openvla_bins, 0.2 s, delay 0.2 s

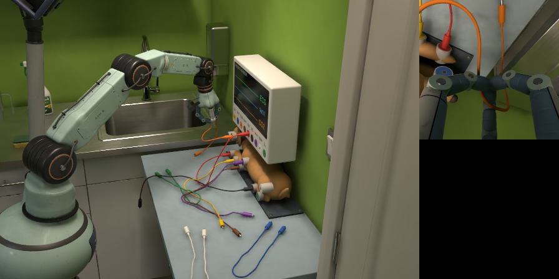R 6 -70 1897, 15 83 54, -26 -49 83, 0, tips 0 -7 133, 7 4 134, -5 3 134. Camera 887, -1 -90 -43

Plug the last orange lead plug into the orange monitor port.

129 133 132 128 128 128 0 128 128 128 128 128 128 128 128 128
